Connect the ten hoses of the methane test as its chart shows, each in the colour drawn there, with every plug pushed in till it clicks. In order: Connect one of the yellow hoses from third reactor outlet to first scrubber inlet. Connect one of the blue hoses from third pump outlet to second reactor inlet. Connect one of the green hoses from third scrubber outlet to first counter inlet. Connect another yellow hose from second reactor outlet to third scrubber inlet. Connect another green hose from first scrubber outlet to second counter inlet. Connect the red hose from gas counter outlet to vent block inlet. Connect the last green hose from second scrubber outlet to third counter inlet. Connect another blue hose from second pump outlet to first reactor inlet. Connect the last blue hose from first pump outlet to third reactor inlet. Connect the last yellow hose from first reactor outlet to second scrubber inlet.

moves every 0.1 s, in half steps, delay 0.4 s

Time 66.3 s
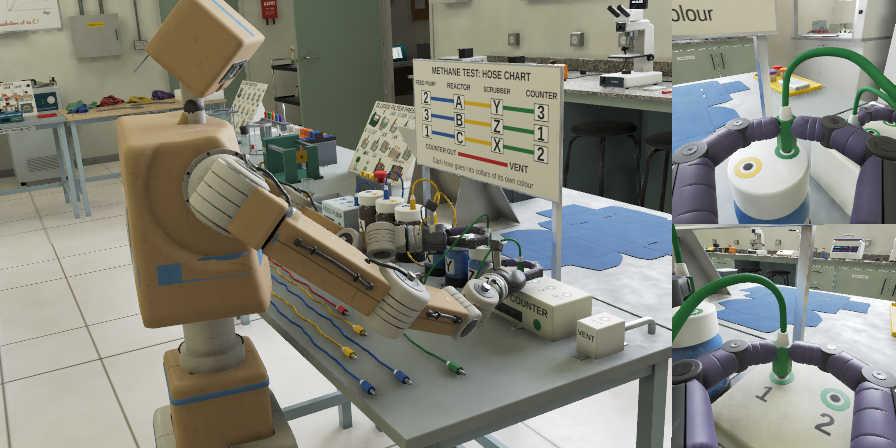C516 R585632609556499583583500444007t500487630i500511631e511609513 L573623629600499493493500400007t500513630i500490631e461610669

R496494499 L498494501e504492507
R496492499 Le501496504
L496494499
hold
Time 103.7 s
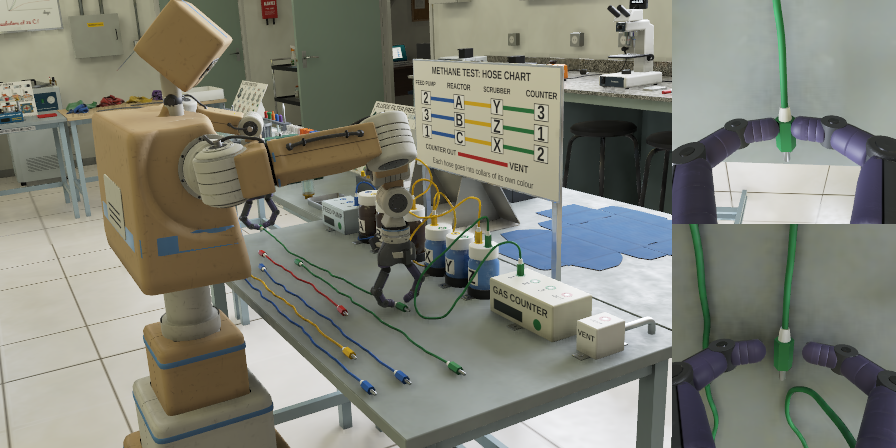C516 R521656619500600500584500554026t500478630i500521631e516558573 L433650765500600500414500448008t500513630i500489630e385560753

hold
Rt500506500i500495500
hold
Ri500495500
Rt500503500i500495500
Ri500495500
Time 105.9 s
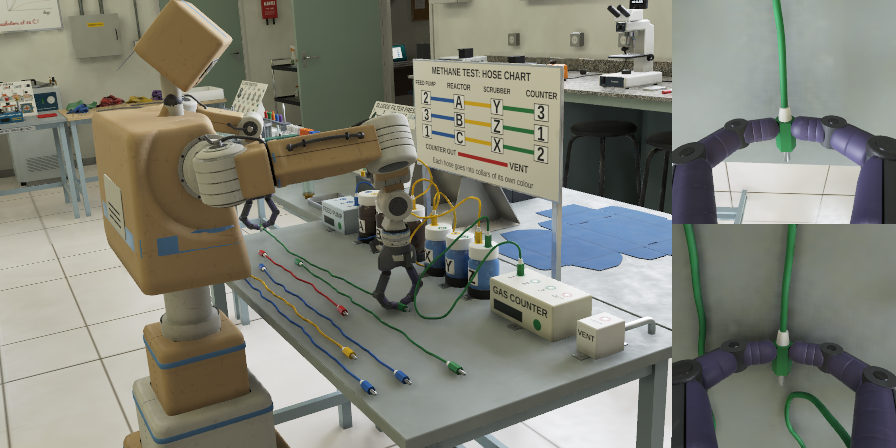C516 R521657619500600500584500554008t500486630i500511631e516559573 L433650765500600500414500448008t500513630i500489630e385560753

R501456504525504500500t500509495i500486492 L521478471488498478500e471496500
R505458503531506498500t500510494i500485491 L528472466486498473500
R511460501534508497500 L533466462483498469500
R514462498537508498500t500511494i500484490 L535464462483498467500
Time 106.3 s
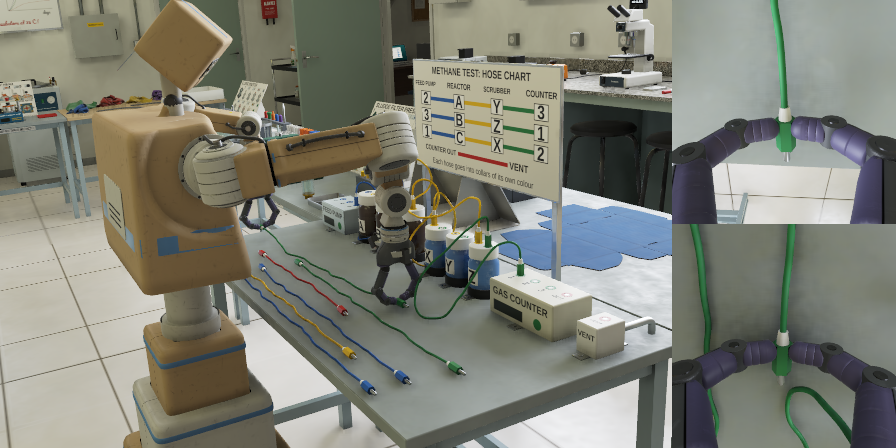C516 R521654620501600504585498552008t500486630i500511631e516557570 L434649764503600498414502448008t500513630i500489630e383560753

R514464498537508498500t500511493i500483489e495506412 L537464461483498467500
R514464498539508498500 L539464459480498466500
R512466499539508498500t500512492i500481488 L539466459480498466500
R514466498537508498500 L539466461482498465500
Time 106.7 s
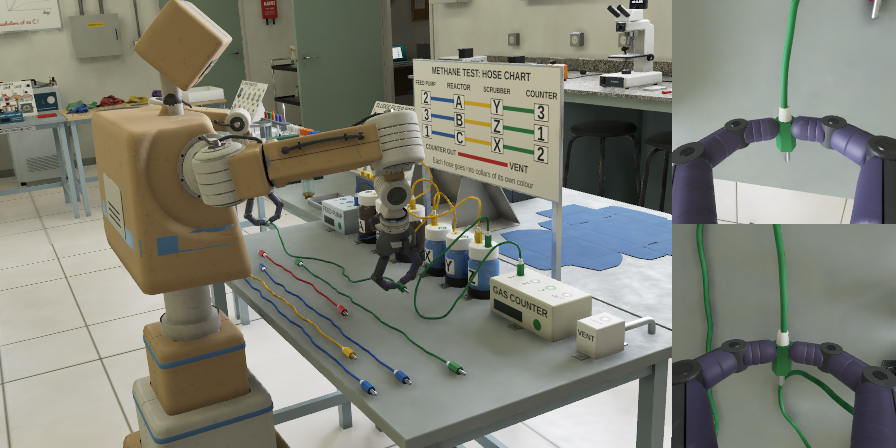C516 R522645621503597525587485547008t500487630i500511631e518555554 L441644757522597489417513446008t500513630i500489630e375561752

R514466498538508496500t500513492i500480487 L539466459482498465500
R512466499539508498500 L539466459482498465500
R514466498539508498500t500514491i500479485 L539466459480498466500
R514468498539508498500 L537466461481498468500
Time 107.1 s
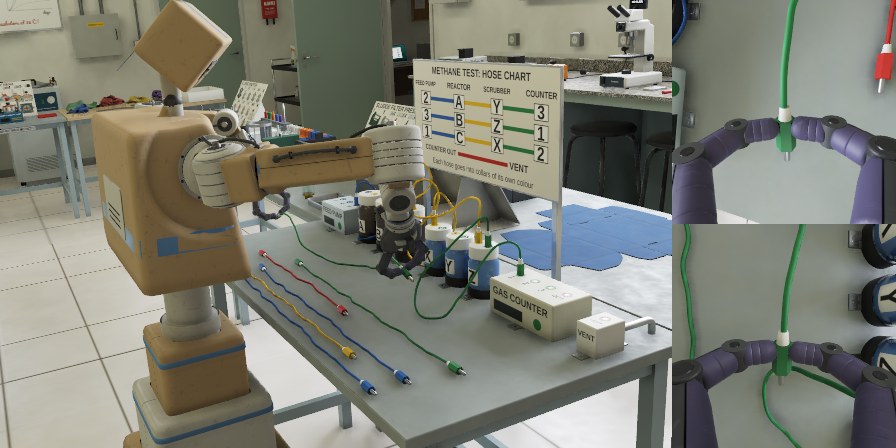C516 R525637622507586551589472535008t500487630i500511631e516558535 L450637748545586477422525442008t500513630i500489630e366563751

R513468501539508498500t500514490i500478484 L539468461482496465500
R511468501534508497500 L537470461483494467500
R510472506532510497500t500515490i500476483 L534474466485488469500
R508476508529512500500 L532478471486482473500
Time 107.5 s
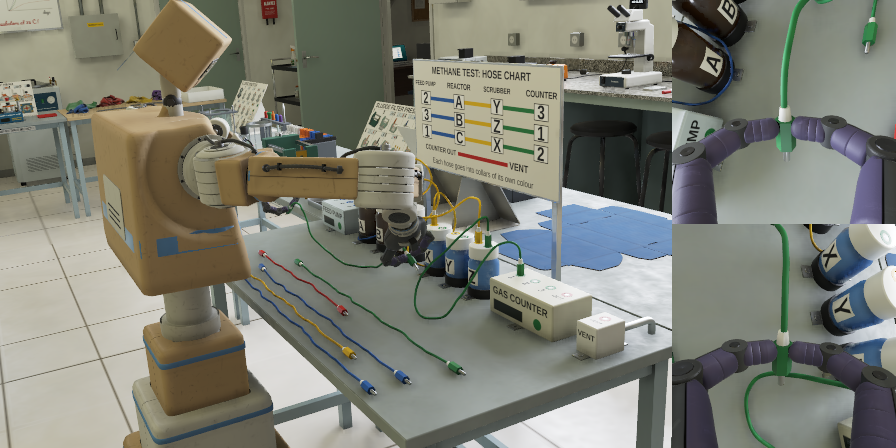C516 R529629623513568572591462520007t500487630i500511631e510564520 L459629739565568467431536437008t500513630i500489630e361565749

R507480511524512504500t500516489i500475481 L527482476488474478500
R504484515518512506500e505510509 L524484481489470482500
R501486518516512506500t500517488i500474480 L524486483489466482500
R503486518516512506500i500473479 L523488484490466484500
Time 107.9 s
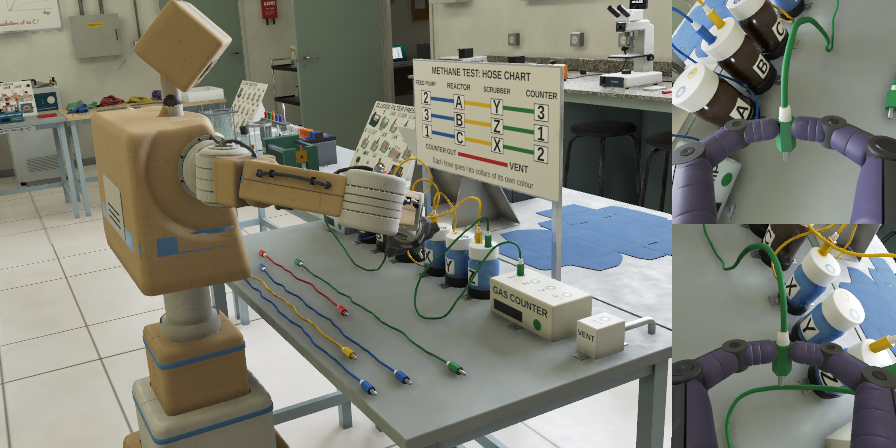C516 R532622624519548586591458503007t500487630i500511631e505570512 L468622731580547464443542429008t500513630i500489630e359567749

R503486518517512508500 L523488484490464484500
R503486518516512506500 L524486483490464484500
R501486518516512506500 L524486483490464484500
R501486518516512506500 L524486483490466484500
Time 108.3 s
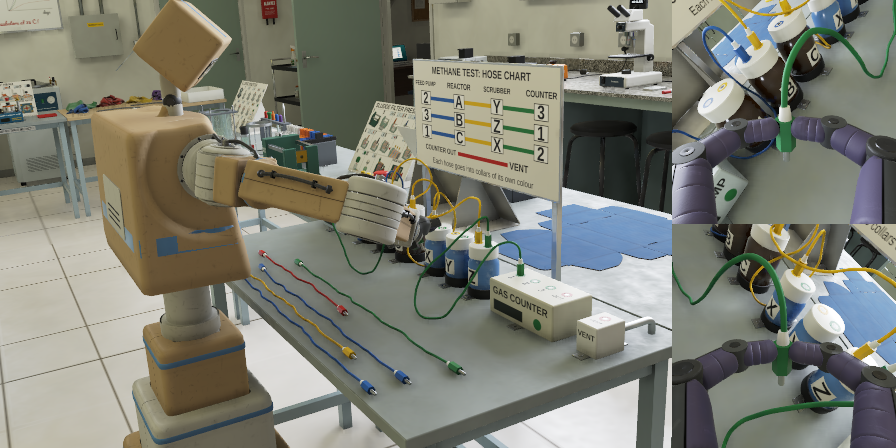C516 R534619628526536590592462489007t500487630i500511631e505573513 L475618728592532479466542416008t500513630i500489630e361568749

R503486518516514506500 L524488483490466484500
R501486518516514506500 L524486483490464484500
R501486518516512506500 L524486483490464486500
R503486518516512506500 L526488481492466486500e573630433
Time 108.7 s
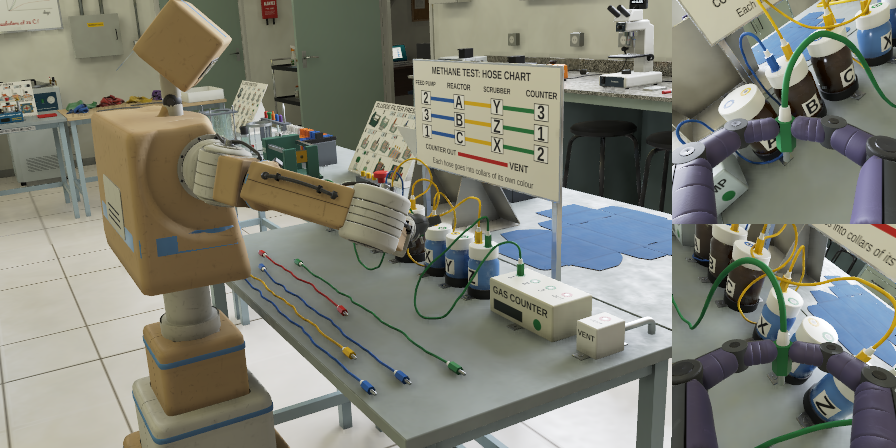C516 R535616632532526591592469476007t500487630i500511631e506577516 L481615725598521502494537407008t500513630i500489630e371574751

R503486518514512507500 L525490479492466486500e538656401
R500486516514512505500 L521490486490468486500e515648380
R500486516514512505500 L520488489490466486500e521628362
R501486518514512505500 L522486488492464486500e534602348
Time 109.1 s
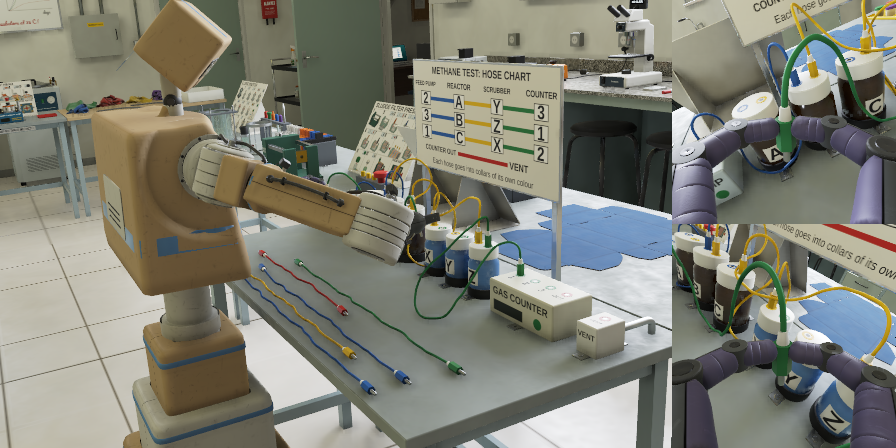C516 R536613637540518590591477464007t500487630i500511631e507582520 L486612722596512525521528406008t500513630i500489630e390591747

R501486518514512507500 L524486487492464486500e543574345
R501486518516512506500 L525486487492464486500e552546354
R503486520516512504500 L525486485492466486500e556520371
R501488518512510505500 L521486486493470488500e553502395
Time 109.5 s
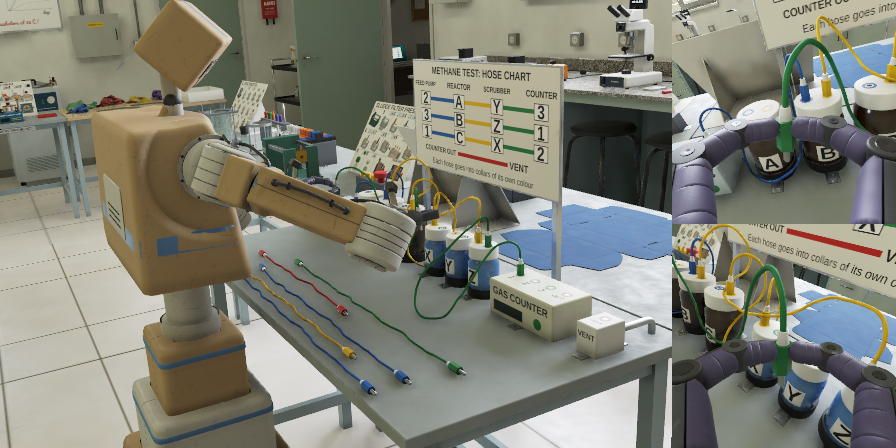C516 R537610640547510588588485454007t500487630i500511631e508587525 L492610719589505546544518412008t500513630i500489630e396621724

R498490515509508504500 L516488490493476489500e540496419
R498492509507506502500 L508492492496486493500e525494448
R497494505504504501500 L503494495499492496500e513496472
hold
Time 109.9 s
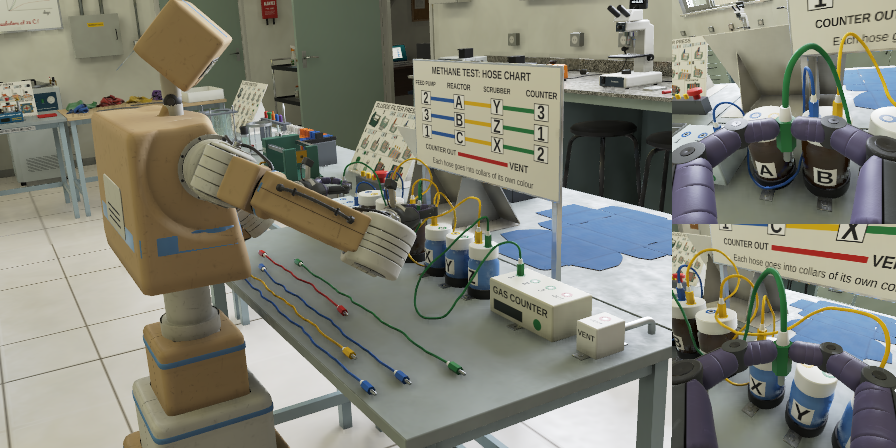C516 R538608644554503584584495446007t500487630i500511631e509593532 L497608717574501567567506426007t500513629i500489630e406632693

hold
R498496501
hold
hold
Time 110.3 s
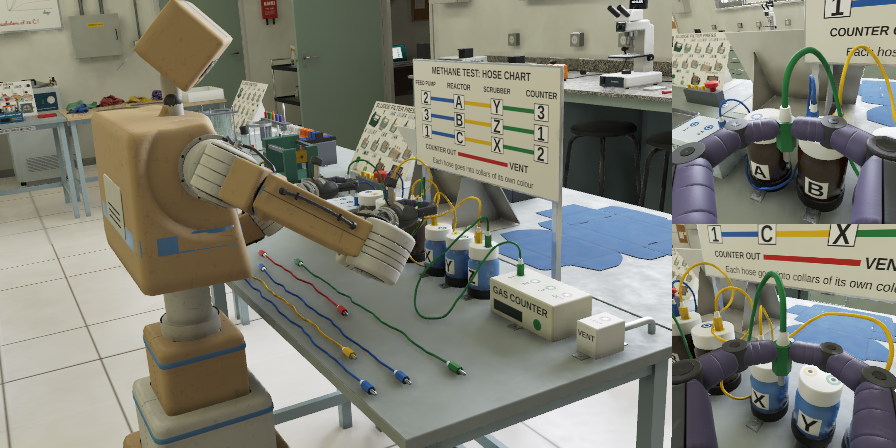C516 R538607647558500581581500442007t500487630i500511631e508596536 L499607716565500576576500435008t500513630i500489630e412631680

L497498505
hold
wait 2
B501496498
B501485494
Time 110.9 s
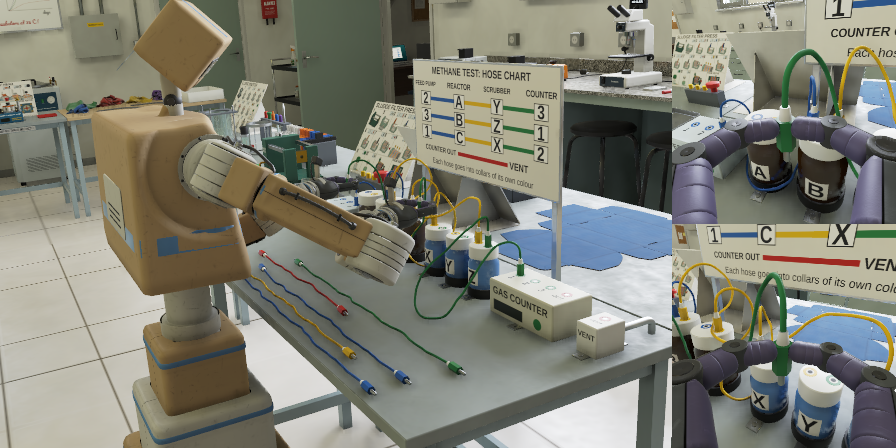C516 R538607646558500581581500442007t500487630i500511631e508596536 L499606716565500576576500435008t500513630i500489630e412631680

B501471488
B501459483
B502449479
B502442476
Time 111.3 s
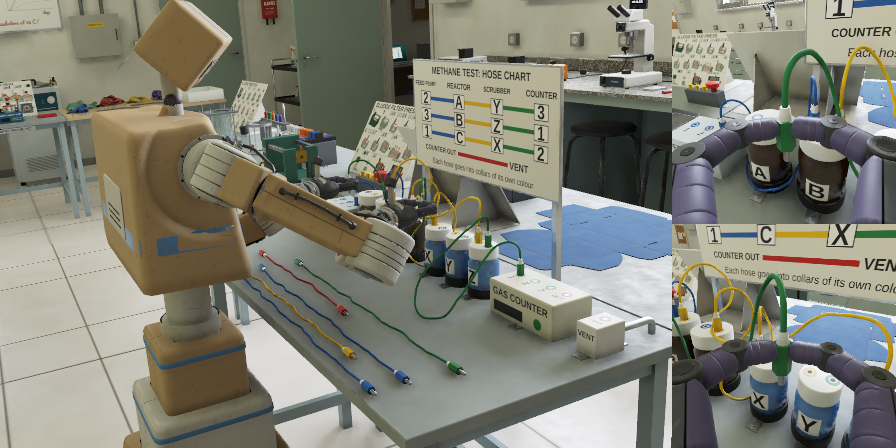C516 R539606646558500581581500442007t500487630i500511631e508596535 L500607716565500576576500435008t500513630i500489630e413631680

L499496498 B502441475
B502443476
B501447478
B501456482
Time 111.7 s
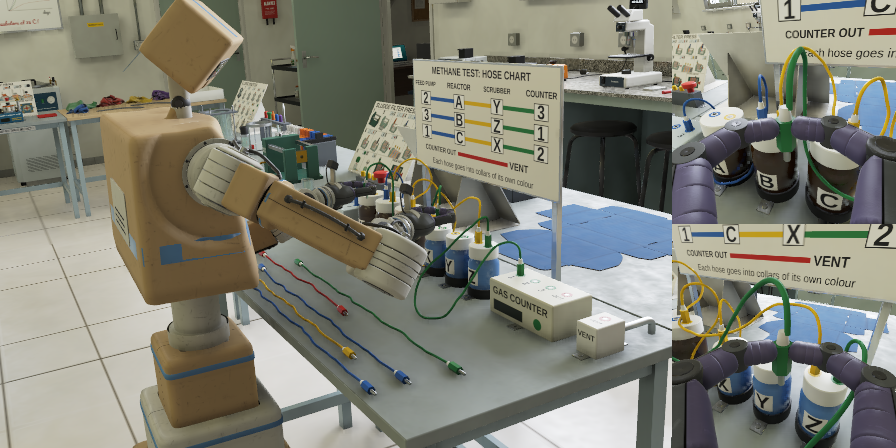C516 R548607625562500578578500438007t500487630i500511631e512596515 L513607696569500573573500431008t500513630i500489630e424631664

B501469487
B501482492
hold
hold
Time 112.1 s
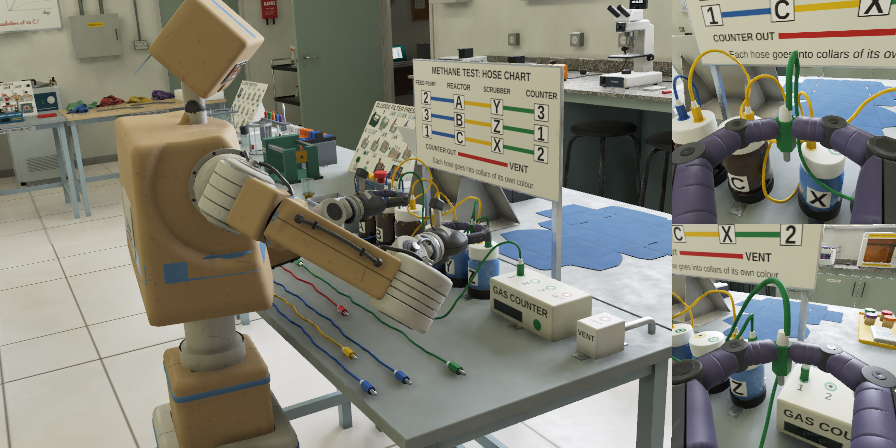C516 R560607592568500574574500432007t500487630i500511631e516596486 L530606666574500568568500426008t500513630i500489630e439631641

hold
hold
hold
hold
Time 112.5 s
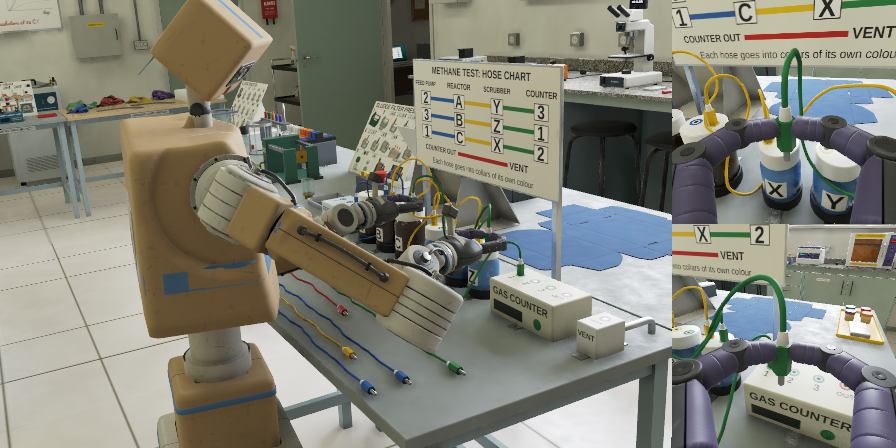C516 R563607581570500572572500430007t500487630i500511631e517596476 L535606655575500566566500425008t500513630i500489630e443631633

R497496503 L497498503
R499498504
R508508506 L502502506
R519520509 L508508508e499500496
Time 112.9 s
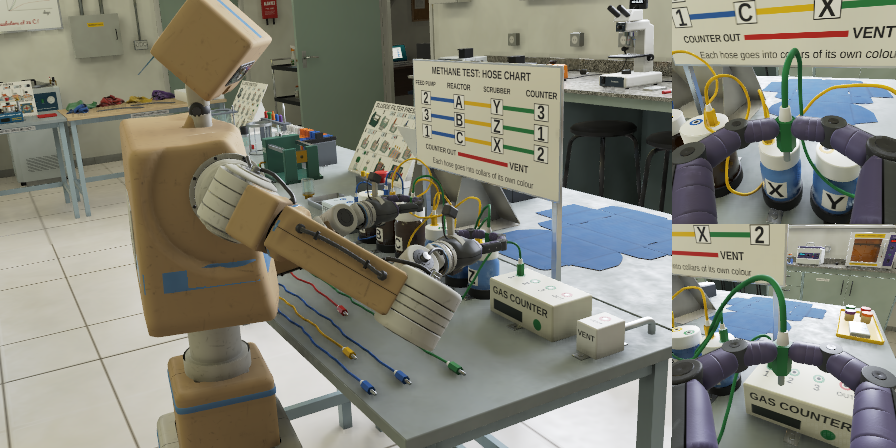C516 R563607580570500572572500430007t500487630i500511631e517596476 L535606655575500566566500425008t500513630i500489630e444631633

R538540517 L518516514e495502491
R552556523 L526522518e500500492
R558560530 L531524523e506498500
R556552533 L531522525e509496504
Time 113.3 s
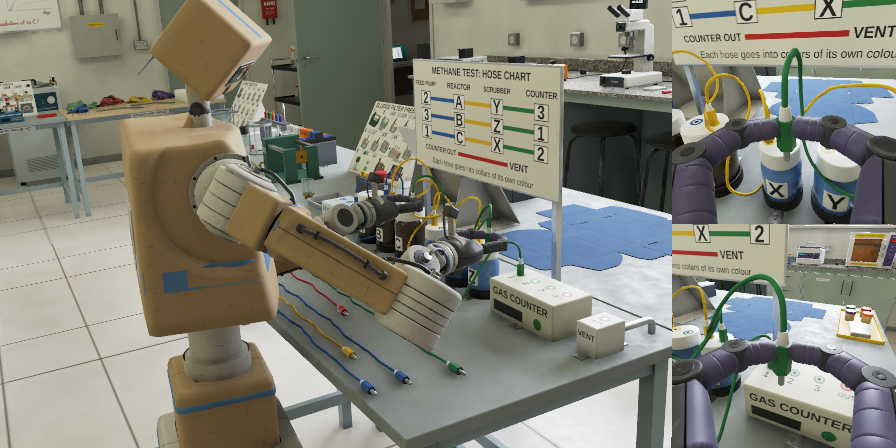C516 R564608581570500572572500430007t500487630i500511631e517597476 L535607656575500566566500425008t500513630i500489630e444631633

R549536537 L533518529
R541522539 L533512529
R538514542 L531510531
R533508539e496514555 L529510530
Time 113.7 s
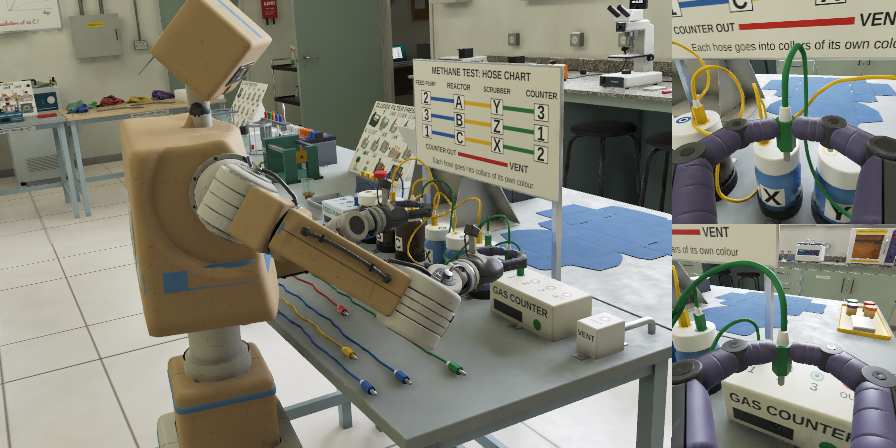C516 R575619586569499572572500431007t500487630i500511631e518600484 L541612659575500566566500425008t500513630i500489630e443631632

R524504529e492514541 L522506521
R513502517e495510528 L512502513
R505500509 L503500505
hold
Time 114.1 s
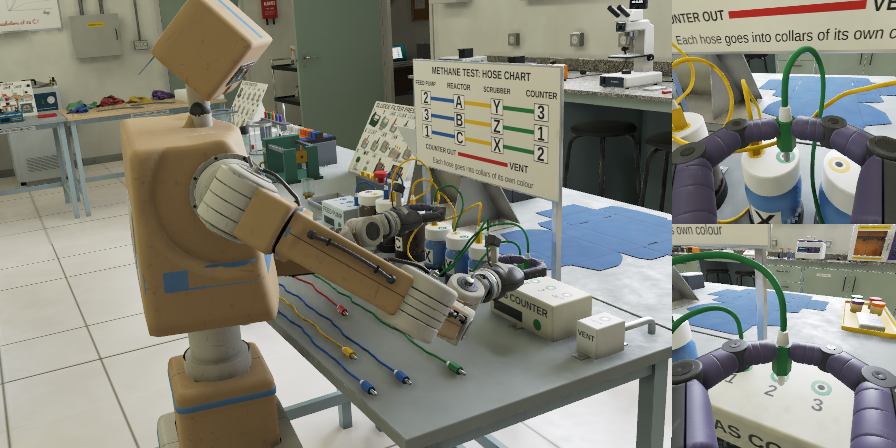C516 R586626594569499572572500431007t500487630i500511631e519603496 L549615666575500566566500425008t500513630i500489630e447629634

R498496501 L498496501
Ri500473478
hold
hold
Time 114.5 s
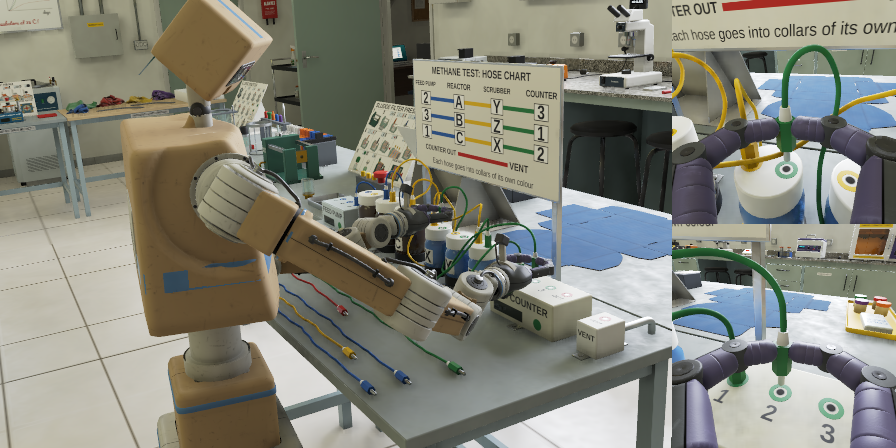C516 R590627599570500572572500430007t500487630i500511631e517605502 L553617669575500566566500425008t500513630i500489630e449629636

L498496499
R496496501 L497496497
hold
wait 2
R498502501 L497504503
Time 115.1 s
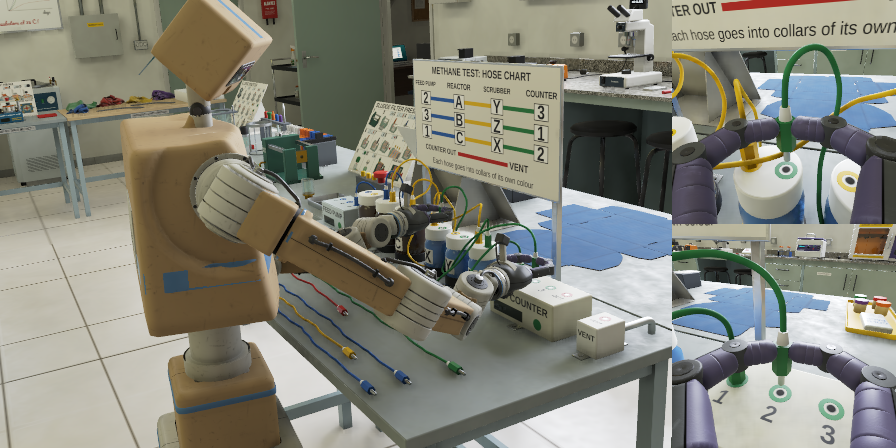C516 R590627599570500572572500430007t500487630i500511631e517605503 L553617669575500566566500425008t500513630i500489630e449628636

R498506499 L497510505
R498506499 L497508505
R498504501 L496506501
R498504501 L496506501
R498506499 L498508501
